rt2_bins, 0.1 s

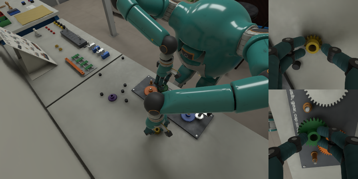R 386 27 65, 5 0 -100, 99 10 5, 14, tips 0 -17 145, 12 14 146, -12 14 147. L 568 167 27, -6 1 -100, 99 -15 -6, 26, tips 0 22 146, 12 -21 147, -12 -21 147. Base. Camera 747 326 639, -32 -52 -79, -77 62 -10

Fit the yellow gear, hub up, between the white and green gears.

0 128 128 126 128 128 128 255 128 128 128 128 128 128 128 128 128 128 128 128 128 128 128 201 128 128 128 128 128 128 128 128 128 128 128 128
